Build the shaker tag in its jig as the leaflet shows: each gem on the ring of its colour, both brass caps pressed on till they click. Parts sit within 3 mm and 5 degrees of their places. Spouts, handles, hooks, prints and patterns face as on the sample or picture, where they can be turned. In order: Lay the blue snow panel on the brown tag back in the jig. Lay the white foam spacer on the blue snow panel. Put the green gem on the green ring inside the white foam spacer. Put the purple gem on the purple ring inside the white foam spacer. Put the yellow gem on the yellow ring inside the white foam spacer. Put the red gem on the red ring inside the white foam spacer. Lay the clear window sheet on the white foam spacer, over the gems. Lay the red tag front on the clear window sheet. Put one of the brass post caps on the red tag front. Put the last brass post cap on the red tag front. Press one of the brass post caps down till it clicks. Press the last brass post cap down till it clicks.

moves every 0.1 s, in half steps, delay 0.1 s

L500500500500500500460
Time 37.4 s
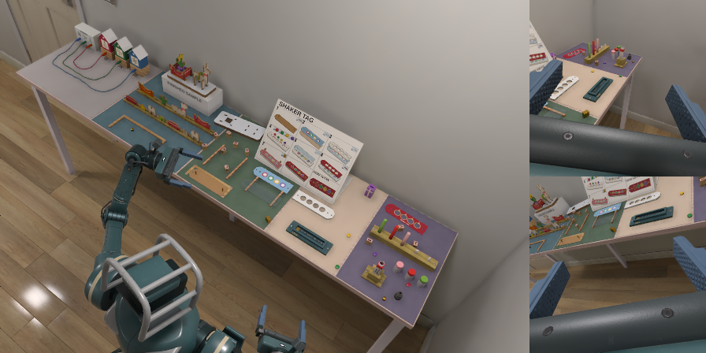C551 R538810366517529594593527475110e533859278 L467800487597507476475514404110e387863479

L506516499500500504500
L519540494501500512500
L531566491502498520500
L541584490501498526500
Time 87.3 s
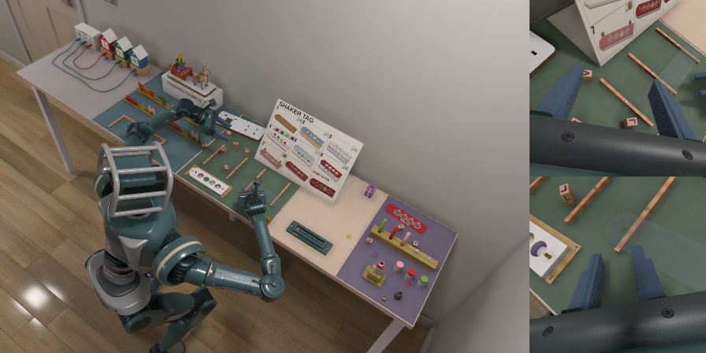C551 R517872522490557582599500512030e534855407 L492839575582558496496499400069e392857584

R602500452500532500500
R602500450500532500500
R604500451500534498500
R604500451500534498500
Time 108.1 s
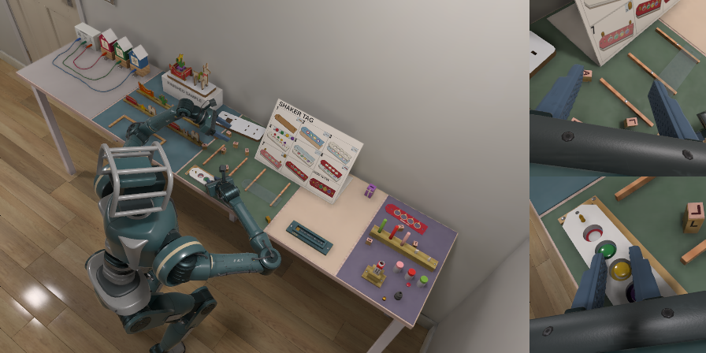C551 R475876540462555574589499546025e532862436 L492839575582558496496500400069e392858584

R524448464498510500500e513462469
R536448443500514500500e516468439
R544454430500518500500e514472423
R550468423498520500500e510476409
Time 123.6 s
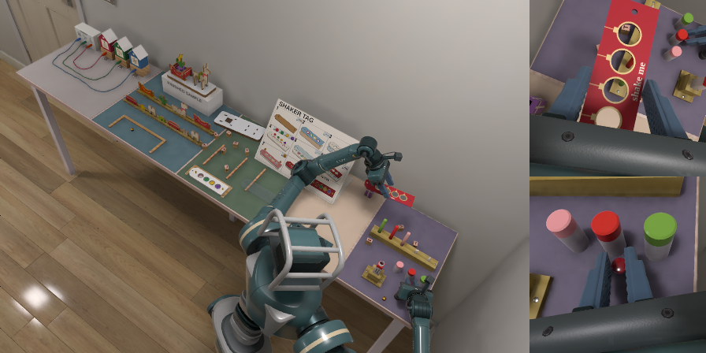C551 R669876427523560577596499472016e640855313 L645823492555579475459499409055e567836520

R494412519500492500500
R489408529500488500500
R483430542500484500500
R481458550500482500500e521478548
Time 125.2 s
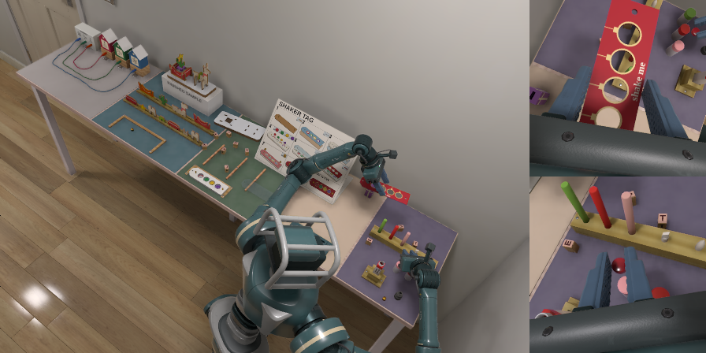C551 R660852444508560579600499491016e645846332 L640823495556579475460499408055e563836522

B485518513
B482521515
B479523517
B477526518
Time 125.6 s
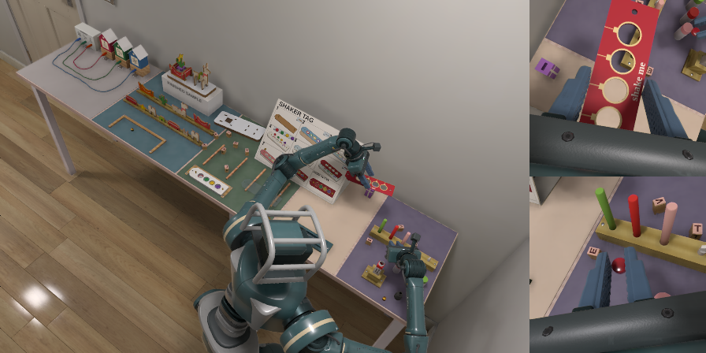C551 R648852454504560580600499495016e639846340 L626823504557579478464499407055e549836527

B476528519
B474530521
B472531523
B471533525
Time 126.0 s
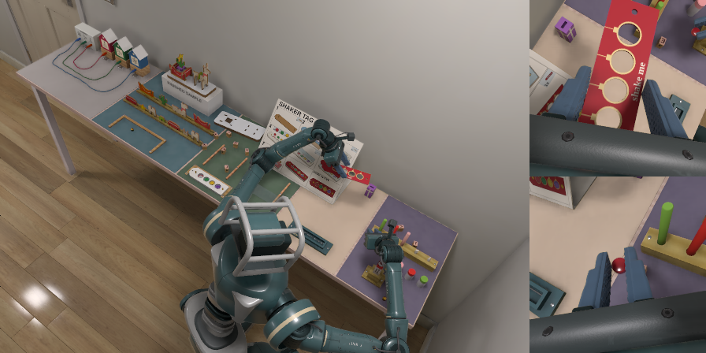C551 R629852467499560580600499501016e627846353 L604823516558579481470499405055e527836534

B470534525
B469536526
B468536526
B466537527
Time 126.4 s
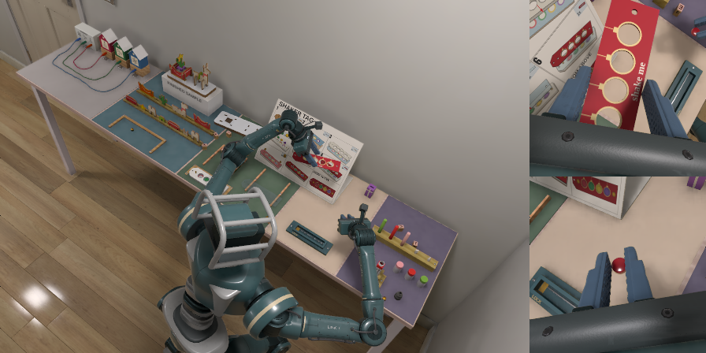C551 R605852482493560579600499509016e612846368 L575823529559579486478499403055e497836541

B466538527
B466538528
B467538528
B467537527
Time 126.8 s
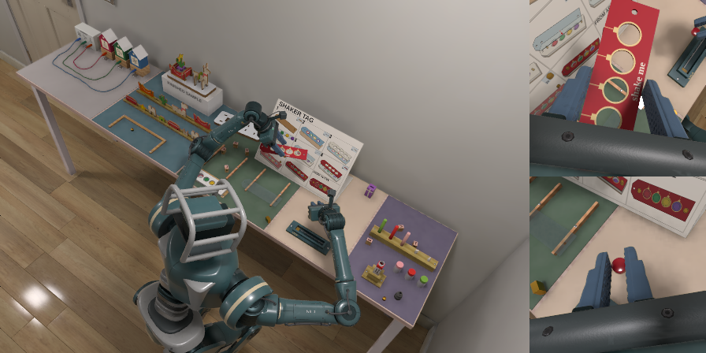C551 R576852496486561578598499518016e593846383 L543823540560579491486499401055e465836545

B467537527
B468536526
B469535525
B470534524
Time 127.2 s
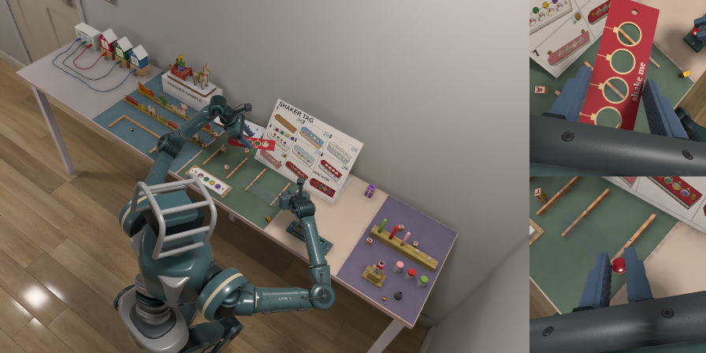C551 R548852508480561577597499526016e574846396 L511823549561579496494499400055e432836547

B471533524
B472531523
B474529521
B477527519
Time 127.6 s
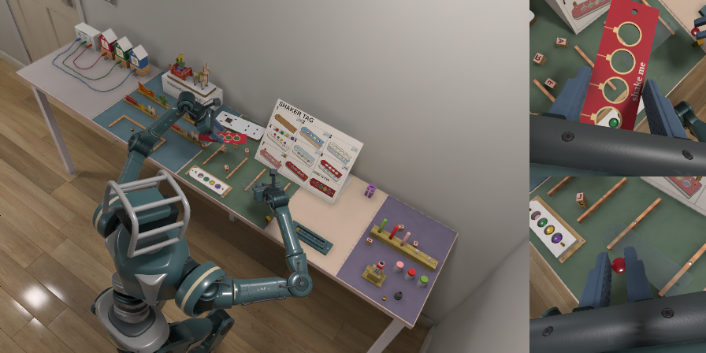C551 R523852516474561575595499533016e556846406 L483823554561579500501499400055e404836547

B479524518
B481522516
B483520514
B485517512
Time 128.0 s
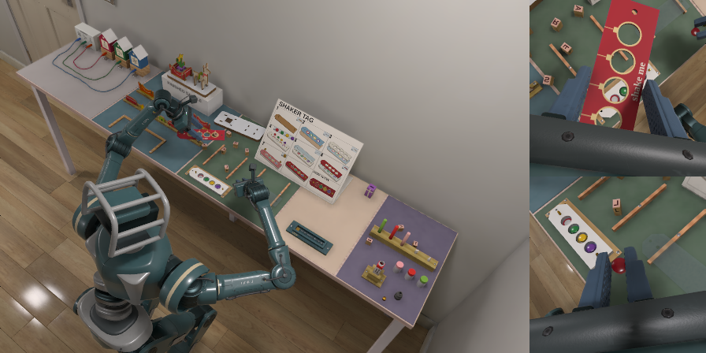C551 R504852520471560574593499537016e542846413 L462822556561579504507500400055e382836545

B488514510
B491511508
B493508506
B496505503
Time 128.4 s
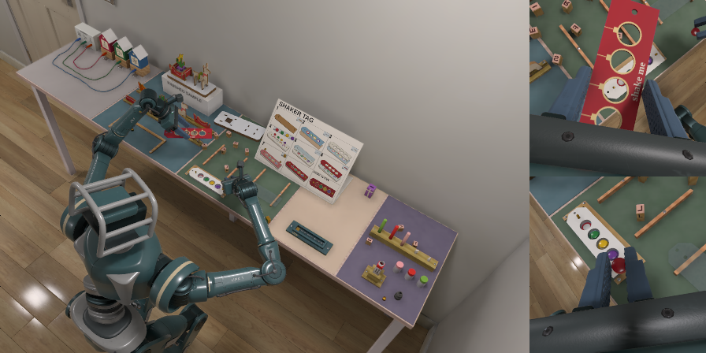C551 R493852522468561573592499540016e534846417 L450823557561579505510499400055e370836544

hold
hold
hold
hold
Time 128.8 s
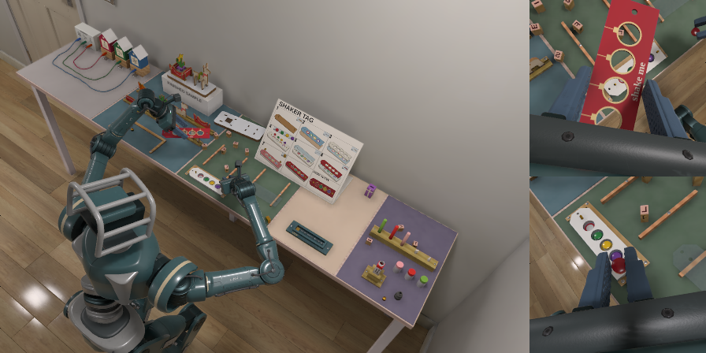C551 R492852523468560573591499540016e533846417 L449823557561579506510499400055e368836543

hold
hold
R485510512500492500500
R467522529500484500500
R451536543500476500500
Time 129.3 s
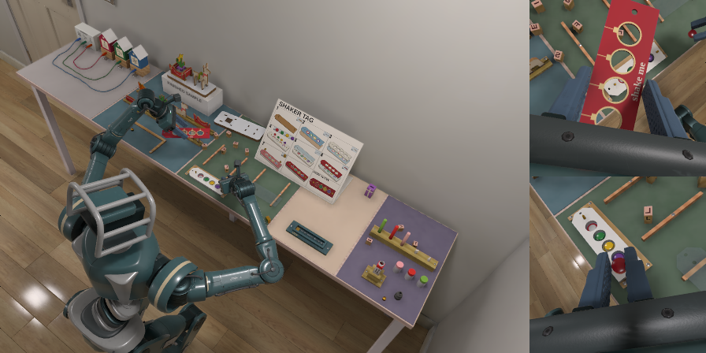C551 R490853524465560572590499544016e532846419 L449822557561579506510500400055e368836543

R440542552500472500500
R436544556500470500500
R436544552500470500500
R447536545500474500500
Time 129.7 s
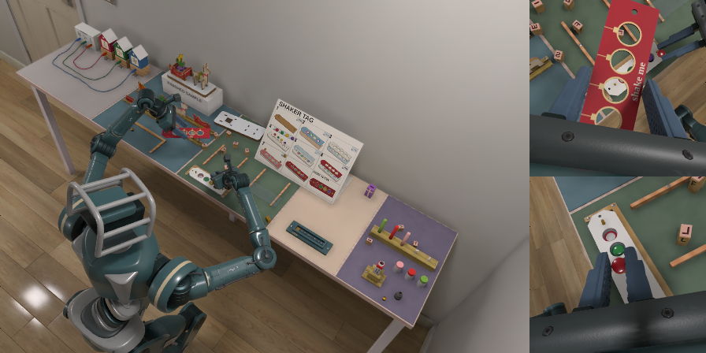C551 R477862536451561562578500562016e527851433 L449823557561579506510500400055e368836543

R458530536500480500500
R469520525502486500500
R480514516502490500500
R491506507
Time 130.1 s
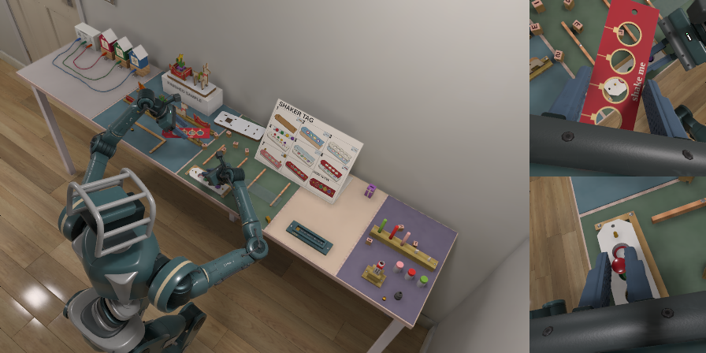C551 R468868543442560555568499573016e520855444 L449823557561579506510500400055e368836543

hold
hold
hold
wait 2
R489512513
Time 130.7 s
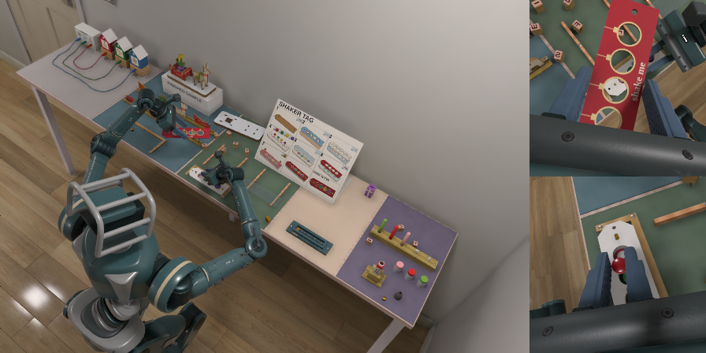C551 R468869544442560554568499574016e519856445 L449823557561579506510499400055e368836543

R477522524
R475528524
R480526518
R487522513
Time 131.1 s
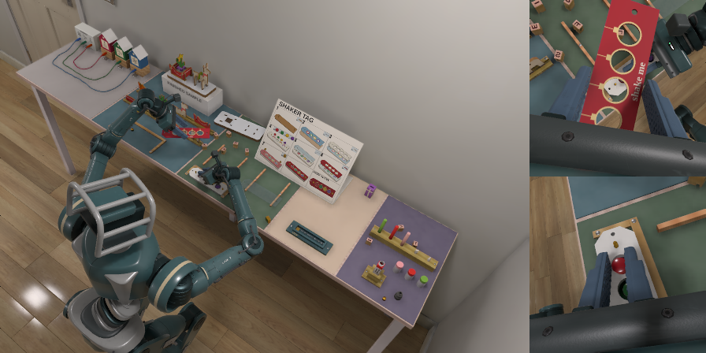C551 R464873548442560554568499574016e516857448 L449823557561579506510499400055e368836543

R493520507
R498518504
R498516500
hold
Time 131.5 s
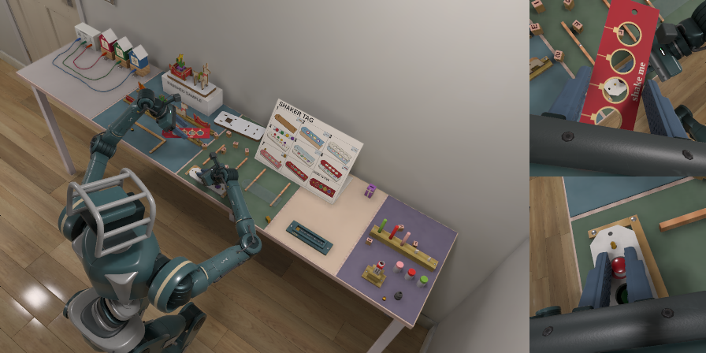C551 R462877549442560554568499574016e514859449 L449823557561579506510499400055e368836543

R500502500
hold
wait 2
R500500500500500500509
hold
